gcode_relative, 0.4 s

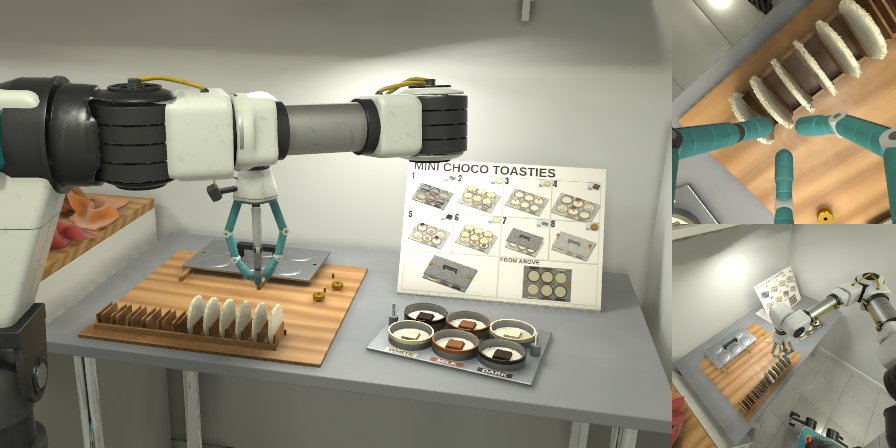R 423 -315 894, 0 0 -100, 99 10 0, 22, tips 0 -17 200, 15 8 199, -15 9 199. Base. Camera -831 -408 1421, 95 -4 -32, -3 -100 1

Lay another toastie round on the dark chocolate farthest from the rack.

G91 G1 X12.4 Y81.7 Z-7.4 A-0.1 B-0.2 C7.4 S21.5
